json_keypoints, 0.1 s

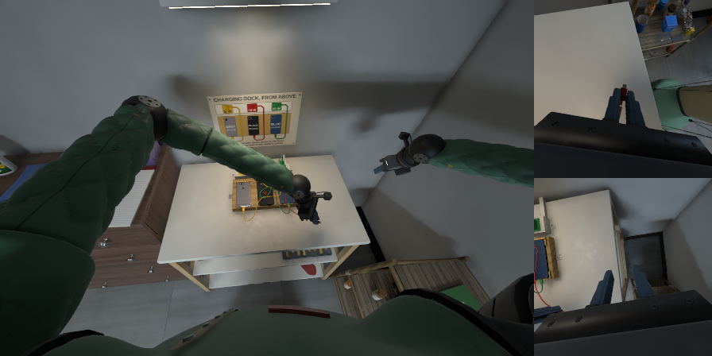R 609 -530 1028, 41 3 -91, 8 -100 0, 34. L 494 -255 879, -21 -42 -88, -89 46 -1, 11. Base. Head -6 50. Camera 139 -16 1610, 63 -6 -77, -10 -99 0
{"right": {"points": [559.5, -533.8, 1136.8, 607.1, -502.9, 1027.7, 611.3, -556.8, 1027.6]}, "left": {"points": [519.5, -204.1, 984.3, 480.4, -247.8, 878.5, 508.0, -261.9, 878.7]}, "base": [0.0, 0.0, 0.000], "head": [-0.105, 0.872]}

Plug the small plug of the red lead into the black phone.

{"right": {"points": [559.7, -534.4, 1136.3, 607.3, -503.4, 1027.2, 611.5, -557.3, 1027.1]}, "left": {"points": [502.4, -143.0, 992.4, 474.7, -193.5, 886.5, 495.3, -200.4, 886.7]}, "base": [0.0, 0.1, 0.001]}
